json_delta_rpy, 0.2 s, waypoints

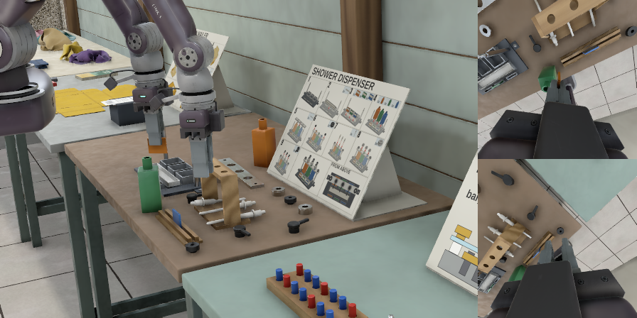R 395 -407 172, -1 0 -100, -52 -85 1, 20. L 354 -145 177, 1 -1 -100, -55 -84 0, 4. Base. Camera 63 -1848 615, 26 92 -28, 95 -29 -7

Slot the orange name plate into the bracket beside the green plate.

{"right": {"position": {"x": 0.0, "y": -0.1, "z": 0.0}}, "left": {"position": {"x": 1.4, "y": 28.5, "z": 0.7}, "rotation": {"roll": 0.1, "pitch": 0.4, "yaw": 9.5}, "grip": 0.00}}
